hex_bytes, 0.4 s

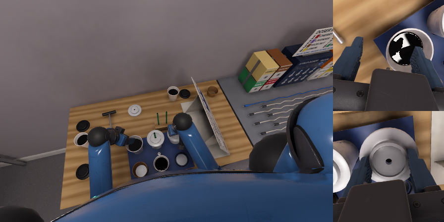R 52 736 290, -5 98 19, 97 0 25, 58. L -211 714 255, 16 93 33, 89 1 -45, 76. Base. Head -14 60. Camera 884, 0 87 50, 100 0 0

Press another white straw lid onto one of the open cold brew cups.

80080080080080080071DB2F5A8A7787373D6A6310800800800800800
